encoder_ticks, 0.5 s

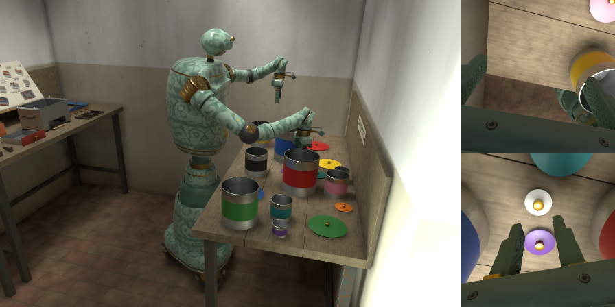R joints 63 13 -51 71 95 -129 63, 558 -116 899, -1 1 -100, 42 -91 -1, 33. L joints 55 72 -30 121 150 -149 103, 380 377 1066, 1 1 -100, 0 -100 -1, 110. Torso joints 339. Base. Camera 575 -1600 1537, -22 89 -39, 97 25 1
2765,2196,1468,2855,3131,577,2768,33,2670,2863,1712,3425,3752,352,3224,110,339,0,0,2048

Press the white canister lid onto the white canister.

2753,2181,1474,2821,3079,622,2716,33,2669,2863,1712,3424,3752,352,3223,110,339,0,0,2048
